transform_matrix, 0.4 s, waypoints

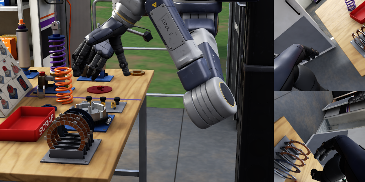R 396 99 249, 50 -1 -86, 1 100 -1, 25, tips 15 25 124, 24 63 126, 7 66 126, -10 40 66, -22 39 60. L 305 369 328, 0 0 -100, -100 0 0, 96, tips 15 12 123, 21 -106 124, 4 -106 125, -13 -107 122, -28 -104 102. Base. Camera 61 1433 603, 14 -95 -29, -99 -15 -1
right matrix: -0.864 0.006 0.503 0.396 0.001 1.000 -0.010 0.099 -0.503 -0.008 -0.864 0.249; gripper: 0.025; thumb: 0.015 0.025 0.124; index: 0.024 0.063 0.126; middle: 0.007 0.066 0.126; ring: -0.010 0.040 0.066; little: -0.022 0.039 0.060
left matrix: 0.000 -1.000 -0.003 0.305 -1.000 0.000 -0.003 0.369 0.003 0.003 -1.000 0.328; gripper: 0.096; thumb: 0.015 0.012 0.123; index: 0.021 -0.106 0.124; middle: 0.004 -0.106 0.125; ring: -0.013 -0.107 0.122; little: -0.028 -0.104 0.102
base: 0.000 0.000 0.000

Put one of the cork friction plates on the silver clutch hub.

right matrix: -0.864 -0.003 0.503 0.400 -0.006 1.000 -0.004 0.120 -0.503 -0.007 -0.864 0.237; gripper: 0.014; thumb: 0.015 0.032 0.124; index: 0.024 0.060 0.125; middle: 0.007 0.061 0.125; little: -0.022 0.038 0.060
left matrix: 0.000 -1.000 -0.002 0.305 -1.000 0.000 -0.002 0.369 0.002 0.002 -1.000 0.328
